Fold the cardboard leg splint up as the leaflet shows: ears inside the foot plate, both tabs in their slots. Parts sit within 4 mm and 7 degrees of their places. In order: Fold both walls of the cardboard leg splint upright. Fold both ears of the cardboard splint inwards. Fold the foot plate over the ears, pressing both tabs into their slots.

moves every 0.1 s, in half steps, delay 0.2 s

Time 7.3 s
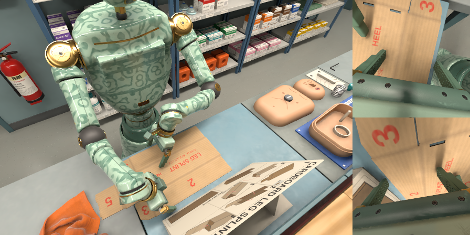C550 R487681310536590524449498586110e419648348 L475683350465590475446502584109e535651419

R492504512 L508504488
R490502514 L510502486
R494500510 L510500486e494504500
R496498508 L508498488
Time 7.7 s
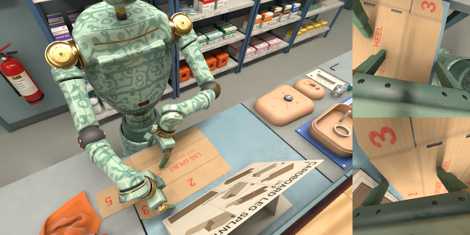C550 R486681312535591523449498586110e418649349 L475683350465590476446502584110e535651418

R496496510 L510496488
R496494514 L510492486
R494494516 L512488484
R494492518 L514484482
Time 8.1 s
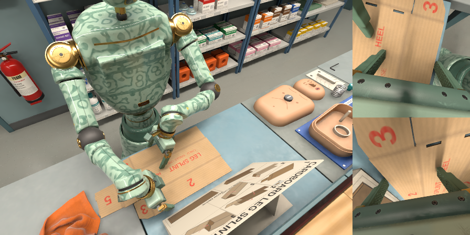C550 R486680311535591523450498586110e417650349 L475683349465591477447501585110e535651418

R494492520 L514482480494496496500
R496492522 L516482478
R496490524 L516478478
R496486524 L518474476
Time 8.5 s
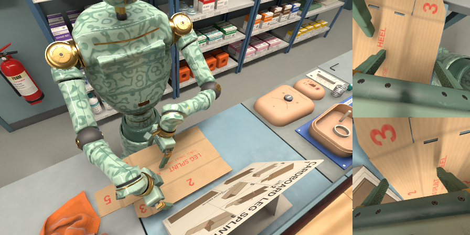C550 R485677312536591521450500587110e416650349 L475680349464591478448500585110e535649417

R496486524 L518476476
R496492522 L516482476
R500508516e508500504 L512496482
R504524510 L508512488
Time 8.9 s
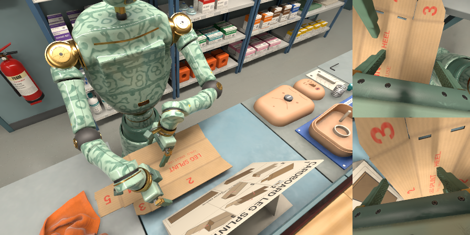C550 R484673313536591520451500587110e415649348 L476676348464591478447500585110e536647415

R506530508 L506520492
R506528506510496504500 L504516494490496494500
R508522504512496506500 L500512498490496494500
R508516502 L498510502
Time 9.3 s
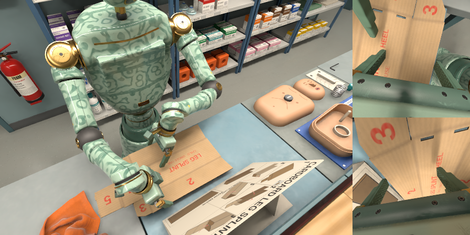C550 R485675312536591521450500587110e416649348 L476678348465591477447501585110e536647415

R508512496 L496508506492496496500
R506510492506498502500 L494508510
R504512494 L494512508496500498500
R500512500 L500514502
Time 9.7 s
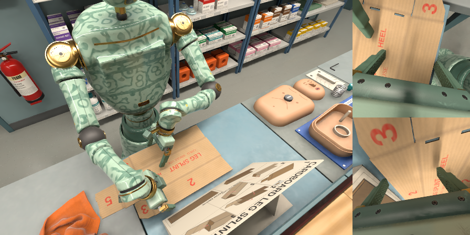C550 R487679311534591526449495586110e419647348 L475680350467591473446505584110e535650417

R496508506 L502510496
R494504510 L506506492
R492504514 L510504486
R492500514 L512500480
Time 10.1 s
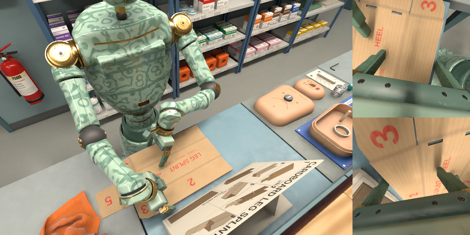C550 R487680311534590526449494586110e420647348 L475682350467590473446506584110e535651419

R492490514 L510492480
R492482520 L514480478
R492476522506498504500 L518468476494496494500
R492476522508496506500 L519464474492496494500
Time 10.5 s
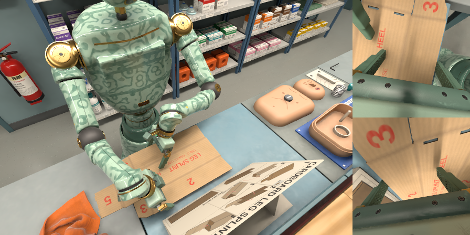C550 R486679312534590525450495586110e418649348 L475682349466590475447504585110e535650418

R491472526512496508500 L521462472488494492500e504488488
R489472528514496508500 L521464472486494490500
R490486522 L518478476488496492500
hold
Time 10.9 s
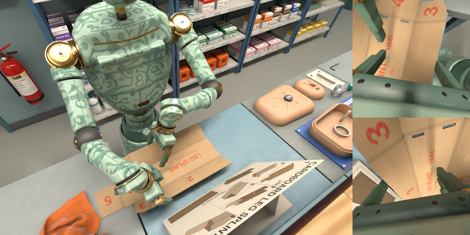C550 R484670315533590527450492586110e416647346 L477673346468590472447507585110e536646414

R498506508506498504500
hold
L508502492
hold
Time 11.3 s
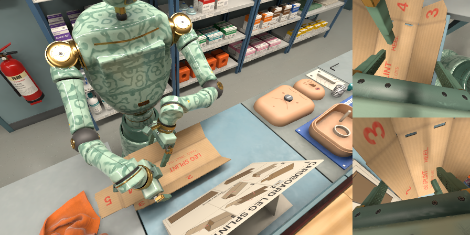C550 R483669317532590530450489586110e415646345 L478671344469590469447510584110e537645413

R496496510506498504500 L512494488494498494500
R490482520510498506500e478476476 L518480478490498492500
R485474528514498508500e467470469 L521472470486498490500
R479472532514498508500e471474475 L521470466486498490500
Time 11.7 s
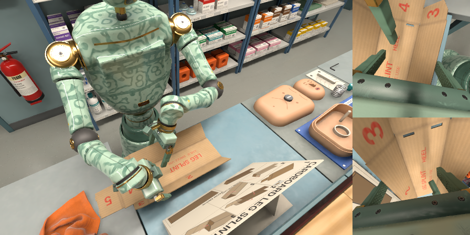C550 R483669317531590531450488586110e414645344 L478671344470590468447512584110e537645413

R479476536512498508500e474484483 L521474466488498492500
R481480536508498506500e474492489 L521480466490498494500
R481490534 L521488470
R483498528502500500500 L517494472500498500500
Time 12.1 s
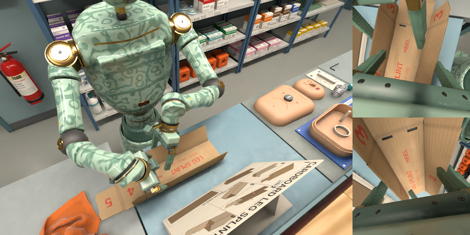C550 R479663324525589539450477584110e408640339 L483665336475588460447522582110e537642411

R486502520 L514504478508500504500
R492500512 L512514486520500512500
R498498504504498502500 L506516494526500515500
R502498500 L500512504524498516500
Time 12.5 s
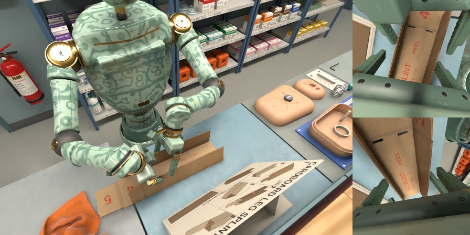C550 R476662329525588539451477584110e403642339 L486665332473589464447518583110e536640409

R504496494502500500500 L496506510516498510500
R504494488 L494502510
R500486480498500498500 L496500506
R492476476496500496500e490478484
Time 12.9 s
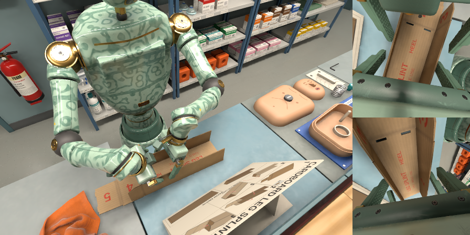C550 R476662329525588541451475583110e403641338 L487667332465591477446500584110e535637406

R473472475490500494500e466480485 L498498502500500500490
R449478475482500490500 L498500502500500500490
R433490471476500488500 L498504502500500500490
R423504466472498491500 L498508502500500500490
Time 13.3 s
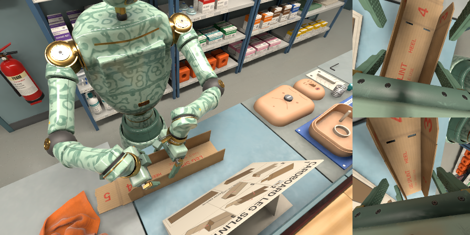C550 R472657323528589536450482585110e400637335 L486667333465591477446500584101e535638406

R423512462478498494500e434522517 L500512500500500500490
R423514460486500502500e446510513 L500514500500500500490
R433514461494500506500e460498507 L500518500500500500460
R445516467496500506500e470496505 L500520500500500500490
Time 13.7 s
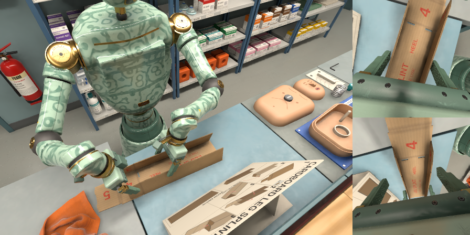C550 R456658316533592520449500586110e384641338 L486669333465591477446500584082e535638407

R464514479e482500502 L500512500500500500495
R484506490500500504500e492500500 L500510502
R498500498500500502500
hold
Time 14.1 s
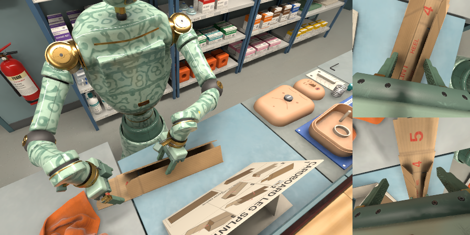C550 R446661310530594518449500586110e377641340 L486672333465591477446500584049e534640408

R500500502 L500500502500500500494
hold
hold
hold
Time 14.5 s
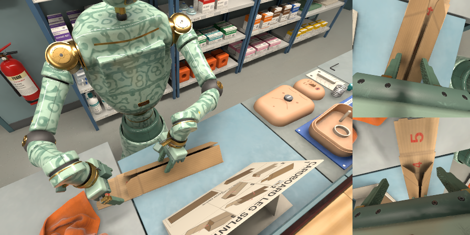C550 R446661310529594517449500586110e377641339 L486672333464591477446500584043e535640408

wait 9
R500500500
hold
R500500500
hold
hold
R499518528500514500500 L500502502500514500504
R499536552500528500500 L500502502500528500508
R507552544500522500500 L500500502498522504500
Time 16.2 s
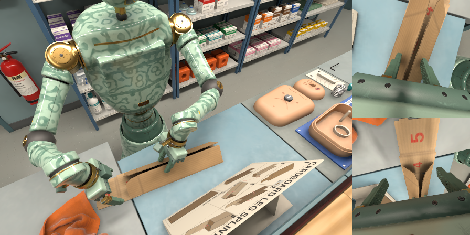C550 R446662309529594517449500586110e378641339 L486672333464591477446500584043e535640408

R518558522e517548536 L500500502494510510511
R522556512 L500500500492502516500
R518546508 L500500502492500518522
R510528506 L500500502490500520500
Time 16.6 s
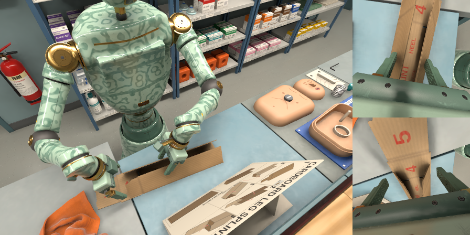C550 R448672317532594513461500592110e376650347 L486672333458589480458500591063e535641408

R504514504 L500500500490500520524
L500500500494500512500
R500500500
hold
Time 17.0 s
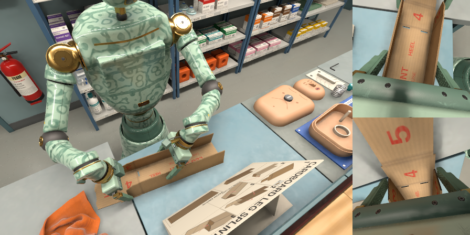C550 R450679318531594514461500592110e379655351 L486672333446580475458500591110e536646413

L500500502500500502500
L500498502494500516500
L502498502487500530500
L502500502485500536500
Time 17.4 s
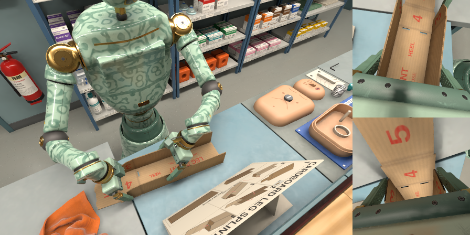C550 R450679318531594513461500592110e379655351 L486672333443578473458500591110e536646414

R500498500500500500474 L500502502485500534500
R500500500 L500502502490500520500
R502500502500500500490
R504502504500500500490
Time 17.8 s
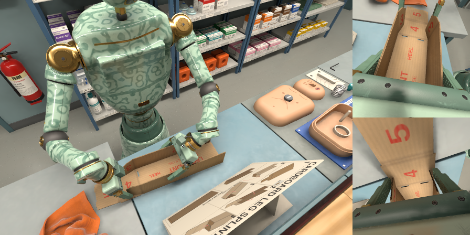C550 R451679318531594514461500592084e379655351 L487672333427558466457500591110e535654421

R508500504500500500490
R512500506500500500490
R516500508500500500490
R518500510500500500490
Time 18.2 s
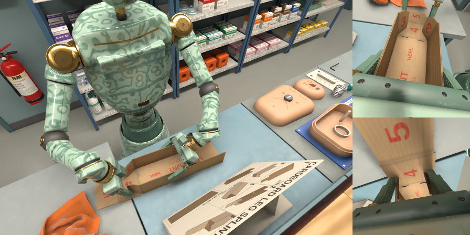C550 R451679319531594514461500592065e379655351 L487672334426558466457500591110e534654422

R520498510500500498490 L498504500498500502500
R524498512500500498490
R530498513500500498490e524508504 L496504500
R530500515500500498488e526508505
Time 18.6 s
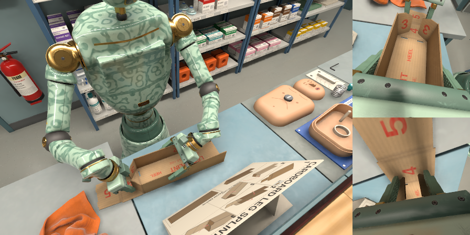C550 R454679320531594513461500592054e381655350 L487672334426558465457500591110e534654422

R530498515e524506504
R524498512
R520498510
R512498506
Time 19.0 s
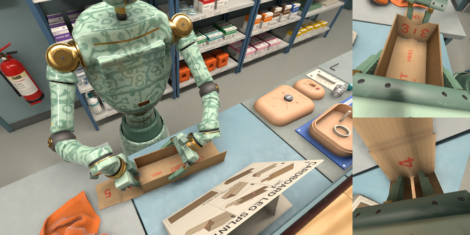C550 R460679323531594513461500592033e386656351 L487672334426558466458499591110e534654422

hold
hold
L496502500498500500490
hold
hold
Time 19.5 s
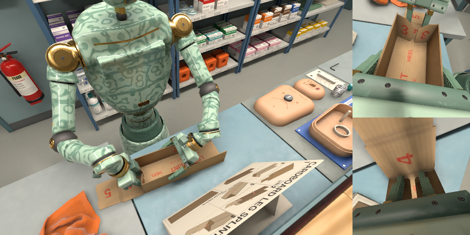C550 R462679323531594512462500592034e388656351 L487672334426558466458499591110e534654422

L496504498
R496498498 L496506498
R480496492 L496510498
R456488483 L496514500
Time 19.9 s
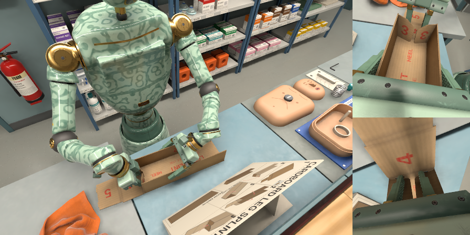C550 R462679323531594513462500592034e388656351 L487672334426558466458499591106e534654422

R435478473e452482489
R421470466502500500500e442476487
R411466462e434468487
R407466460502500498500e430464491
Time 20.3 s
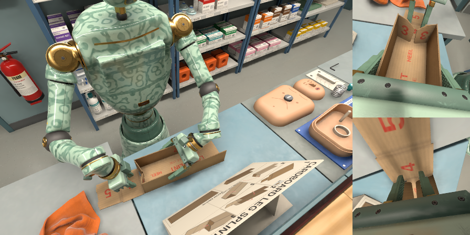C550 R455677321532594513461501592033e381654350 L487672334425557466458499591106e534654422

R405468460e434464497
R411476462502500498500e442470503
R421484466502498498500e454478507 L496514500498500498500
R435492471502500498500
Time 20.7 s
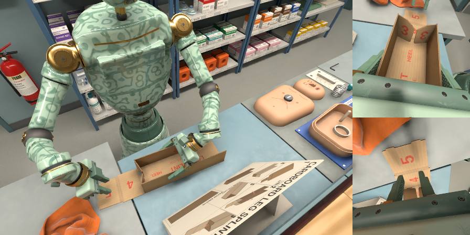C550 R436670312533593513462500592033e366647348 L487672334425557466458499591106e534654422

R458498483
R480502490500500500500
R492502496
hold
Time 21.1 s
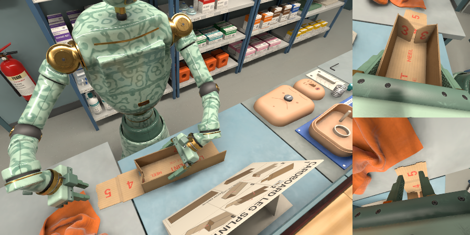C550 R420667306535593515461500592033e358644350 L487672334426557466458499591106e534654422

hold
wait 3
R502500498
hold
hold
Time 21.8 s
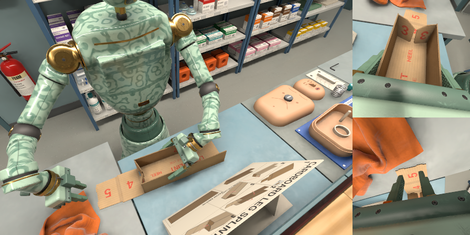C550 R419668305534593514461500592033e357643350 L487672334426557466458499591106e534654422

hold
R506500500500500498500 L498498500496500502500
R512502502502498496500 L500480502494500506500
R510502502504498490500 L504464504492500514500
R506502502506500486500 L508458506492500518500
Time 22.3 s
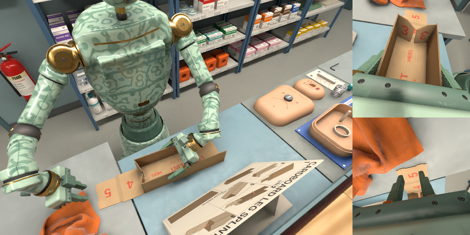C550 R419668305535593515461500592033e358644350 L487672334426557466458499591106e534654422

R508504506508500482500 L508462506492500516500
R516510508510500480500 L508470504492500514500
R538530517508500484500e532542521 L506482504
R561546527504500490500 L502494502
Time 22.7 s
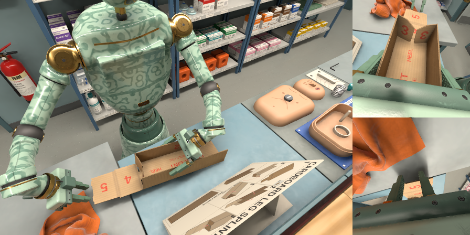C550 R421668305542589518461500592033e359646351 L489665334421548463458500591106e536655424

R563530529504500490500 L498506500502500498500
R553502525504500490500 L496512498502500496500
R544490521504500488500 L492518498502500492500
R540492517504500488500 L492522498504500490500
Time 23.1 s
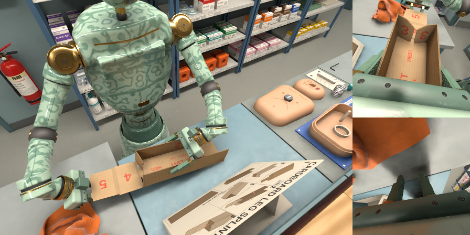C550 R432675310552582523460500592033e367655355 L489662335419544462458500591106e536655425

R532498513506502490500e522516510 L492522496504500490500
R522502512504502492500e520516510 L490518496504500492500
R514502510504500494500 L490516498502500494500
R514496508502500496500 L492518498502500494500
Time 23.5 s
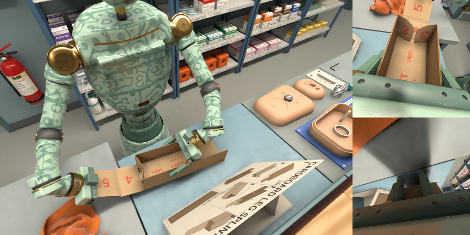C550 R440674313559577525461500592033e371657357 L488667334422552464458500591106e536654423

R518484508 L494524498502500494500e486506496
R522470510 L494526498502500496500
R526464511 L496518500
R530464511496496498503
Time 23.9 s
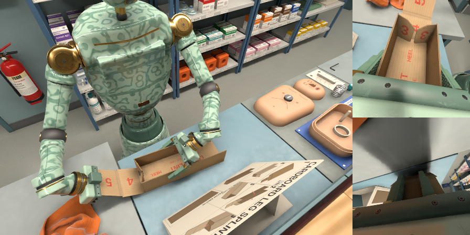C550 R444673315562574526461500592034e373659357 L487671334425557465458500591106e534654422

R534472505472480491500e530510499
R536480497446462481507e548528517
R538486493426448478500e561538531
R540488493414442478511e569540543
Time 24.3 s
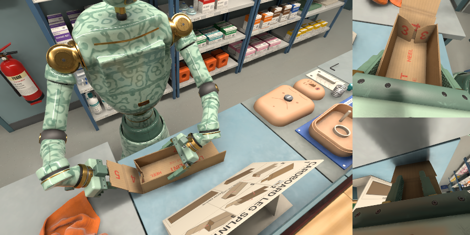C550 R450666317562575523455509589036e376658355 L487672333426558466458499591106e534654422

R540490501410442484500e571540551
R538492509410442490509e569536559
R538496517412444496500e565534567
R539498525420450500500e555528567
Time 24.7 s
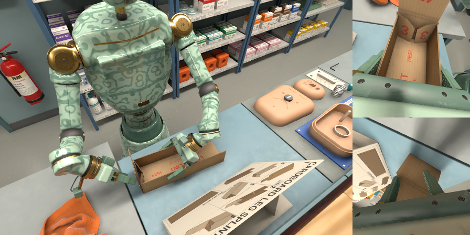C550 R458663316567574504432560543054e390666363 L487672333426557466458499591106e534654421

R535504525438462505500e539520553
R528508519458474509500e523510534
R516506512478486506500e510504518
R506504504
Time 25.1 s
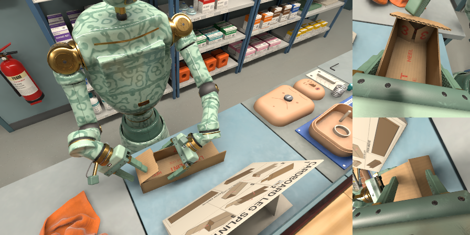C550 R465662320570571487428568484063e401671376 L487672334426558466458499591106e534654421

hold
hold
Re480500488
Re445494469
